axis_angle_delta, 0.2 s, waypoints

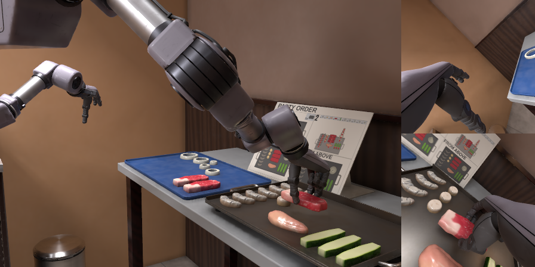R 360 -589 933, 0 1 -100, 88 -48 0, 41, tips 14 20 124, 23 76 125, 5 76 125, -12 42 56, -28 40 51. L 513 236 1088, 39 28 -88, -86 -23 -45, 96, tips 15 12 123, 26 -105 124, 5 -106 125, -16 -106 122, -40 -102 103. Base. Camera -604 -781 1261, 88 44 -17, 45 -89 0

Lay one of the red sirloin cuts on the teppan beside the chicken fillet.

right position: -0.6 -1.2 -3.3; rotation: -0.15 0.06 -0.99 2.9; gripper: 2.6; thumb: 0.1 1.3 -0.2; index: -0.1 -0.6 -0.1; middle: 0.0 -0.6 -0.2; ring: 0.0 0.0 0.0; little: 0.0 -0.1 0.1
left position: 0.0 0.0 0.1; rotation: -0.33 0.77 -0.54 0.3
base: 0.0 0.0 0.0
